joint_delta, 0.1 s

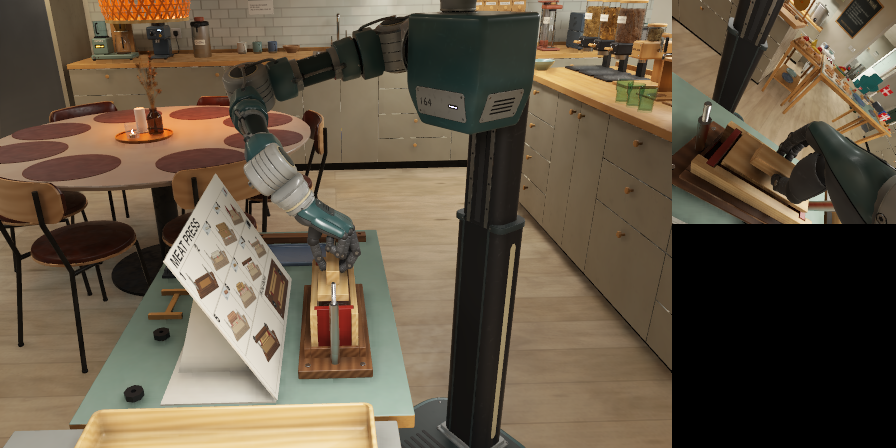R joints 76 26 -100 96 114 -69 -86, 378 30 138, -1 -1 -100, -84 54 1, 19, tips 15 28 124, 24 62 125, 6 62 125, -10 43 56, -22 42 51. Torso joints 809. Base. Camera 913 835 622, -52 -77 -38, -82 57 -2

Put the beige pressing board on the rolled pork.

R490497498489498499493485t501514496i499493497m500494497r500499500l501499501 B500500500
